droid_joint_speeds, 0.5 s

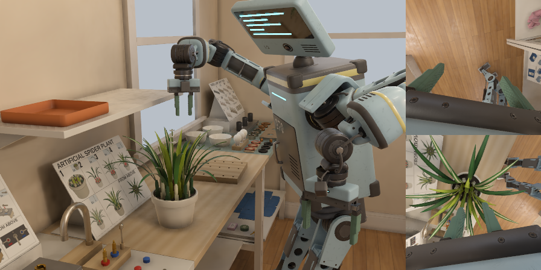R joints 132 26 -103 95 -61 86 149, 442 -89 407, 2 7 -100, -99 -11 -2, 34. L joints 56 133 -73 136 98 -57 45, 137 524 227, -1 2 -100, 63 -78 -2, 110. Torso joints 503. Base. Camera 517 1375 686, -9 -97 -24, -99 10 -2

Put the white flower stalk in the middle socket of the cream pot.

[0.21, 0.68, 0.00, 0.83, 0.06, 0.04, 0.17, 0.28, -0.01, -0.02, 0.00, -0.01, -0.01, 0.00, 0.01, 0.00, 0.003, 0.000, 0.000, 0.000]
